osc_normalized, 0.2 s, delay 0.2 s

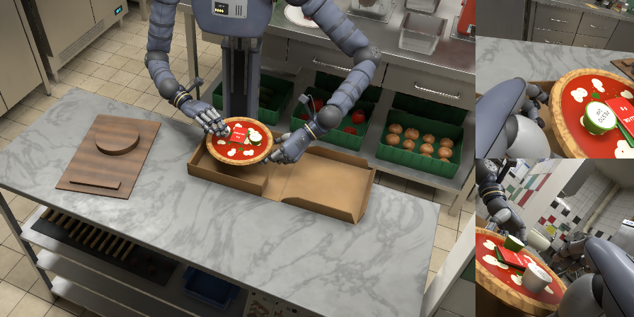R 506 47 115, 39 59 -71, 39 59 71, 83, tips 15 -2 124, 21 96 126, 4 96 126, -12 97 122, -28 98 106. L 521 216 79, -12 -76 -64, -99 15 0, 52, tips 14 -1 125, 15 -93 125, 6 -44 73, -10 -40 65, -21 -39 59. Base. Camera 1566 334 1149, -68 -14 -72, -21 98 1

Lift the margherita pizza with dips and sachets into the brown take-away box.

[0.000, 0.028, 0.003, 0.000, 0.000, 0.000, -0.66, 0.000, 0.000, 0.000, 0.000, 0.000, 0.000, 0.000, 0.000, 0.000, 0.000, 0.000, 0.000, 0.000, 0.000, 0.000, 0.001, 0.031, 0.000, 0.000, 0.000, 0.000, -0.10, 0.000, 0.000, 0.000, 0.000, 0.000, 0.000, 0.000, 0.000, 0.000, 0.000, 0.000, 0.000, 0.000, 0.000, 0.000, 0.000, 0.000, 0.000]
